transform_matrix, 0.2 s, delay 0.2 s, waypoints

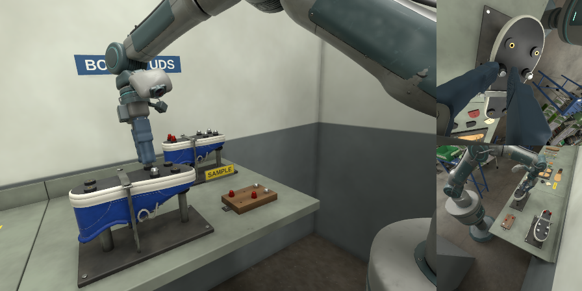R 598 215 200, -32 6 -95, -93 16 32, 20. Camera 88 420 353, 74 -63 -25, -66 -75 -7
matrix: -0.166 -0.934 -0.316 0.598 -0.986 0.156 0.057 0.215 -0.004 0.321 -0.947 0.200; gripper: 0.020

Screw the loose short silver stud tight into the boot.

matrix: 0.676 -0.697 -0.241 0.599 -0.737 -0.640 -0.217 0.208 -0.003 0.324 -0.946 0.200
